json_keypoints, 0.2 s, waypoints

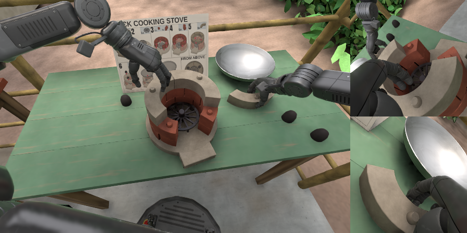R 590 -216 833, 0 0 -100, 94 33 0, 50, tips 15 15 125, 24 81 126, 6 78 126, -10 41 66, -21 39 59. L 436 165 993, 0 -2 -100, -4 100 -2, 63, tips 15 -7 125, 24 -86 126, 7 -85 126, -10 -41 60, -22 -40 55. Base. Head 11 52. Camera 98 15 1342, 56 12 -82, 20 -98 -1
{"right": {"points": [589.9, -215.7, 953.4, 557.2, -227.5, 833.4, 623.0, -204.6, 833.4], "thumb": [15.2, 14.7, 124.7], "index": [23.5, 80.9, 126.0], "middle": [6.1, 78.0, 125.6], "ring": [-9.7, 40.5, 65.7], "little": [-21.0, 38.7, 59.3]}, "left": {"points": [436.2, 167.1, 1113.1, 434.7, 206.8, 992.4, 437.8, 123.4, 993.8], "thumb": [15.1, -7.3, 124.6], "index": [23.9, -86.2, 125.7], "middle": [6.8, -85.4, 125.6], "ring": [-9.9, -41.5, 60.1], "little": [-21.6, -39.7, 54.8]}, "base": [0.0, 0.0, 0.000], "head": [0.200, 0.899]}

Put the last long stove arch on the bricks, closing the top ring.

{"right": {"points": [589.7, -215.7, 953.2, 558.0, -227.2, 833.2, 621.8, -205.1, 833.2], "thumb": [15.2, 13.7, 124.7], "index": [23.6, 75.9, 126.0], "middle": [5.9, 78.6, 125.6], "ring": [-9.7, 40.6, 65.7], "little": [-20.7, 38.6, 59.2]}, "left": {"points": [454.7, 211.5, 1140.2, 452.5, 251.7, 1019.9, 456.4, 169.3, 1020.5], "thumb": [15.1, -8.2, 124.2], "index": [23.9, -85.5, 125.7], "middle": [6.8, -85.2, 125.6], "ring": [-9.9, -39.5, 64.1], "little": [-21.6, -39.7, 56.8]}, "base": [0.0, -0.2, 0.000]}
